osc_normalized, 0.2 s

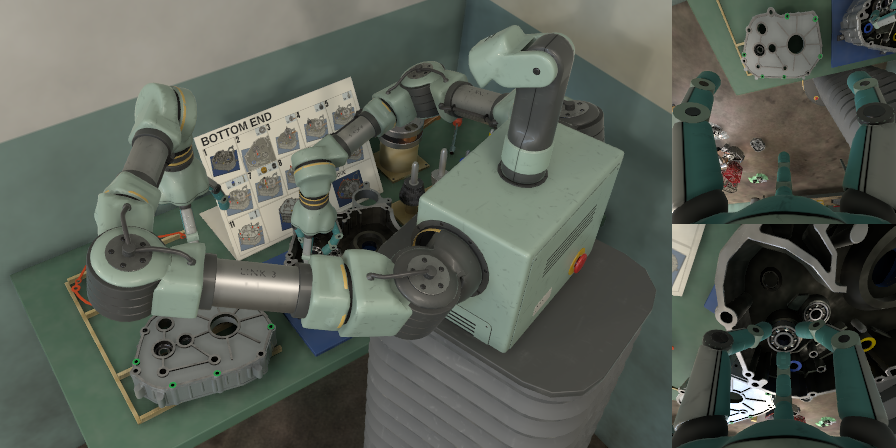R 461 -45 105, 2 0 -100, -100 8 -2, 33, tips 0 -24 146, 21 12 146, -23 12 146. L 465 261 402, 0 0 -100, 0 -100 0, 142, tips 0 82 147, 71 -41 147, -71 -41 147. Base. Camera -295 785 1295, 46 -54 -70, -76 -65 0

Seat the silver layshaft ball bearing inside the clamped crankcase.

[0.003, 0.000, 0.010, 0.000, 0.000, 0.000, 0.55, 0.000, -0.076, 0.029, 0.083, 0.054, 0.037, -0.089, 0.053, 0.036, 0.000, 0.000, 0.000, 0.000, 0.000, 0.000, -1.00, 0.000, 0.000, 0.000, 0.000, 0.000, 0.000, 0.000, 0.000, 0.000, 0.000, 0.000, 0.000]
